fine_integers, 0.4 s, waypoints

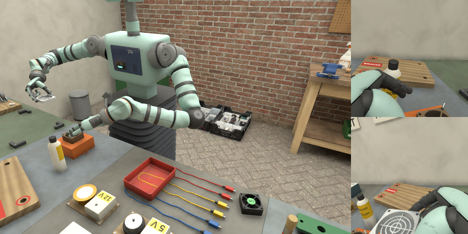R 436 -173 190, -1 82 -57, 100 1 0, 37, tips 13 5 106, 12 72 106, 5 38 52. L 454 64 118, 1 -82 -58, -100 -1 0, 74, tips 13 5 105, 18 -80 107, 3 -84 105. Base. Camera 889 740 544, -78 -44 -45, -50 86 3
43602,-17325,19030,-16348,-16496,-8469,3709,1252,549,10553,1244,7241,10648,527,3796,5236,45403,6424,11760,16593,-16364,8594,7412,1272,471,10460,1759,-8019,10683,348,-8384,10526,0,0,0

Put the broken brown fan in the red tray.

43588,-17301,19001,-16355,-16497,-8461,2211,1299,2317,10447,1362,5588,10548,527,3798,5228,45444,5206,11014,16583,-16353,8601,7385,1272,271,10460,1775,-8400,10545,348,-8084,10526,5,3,0
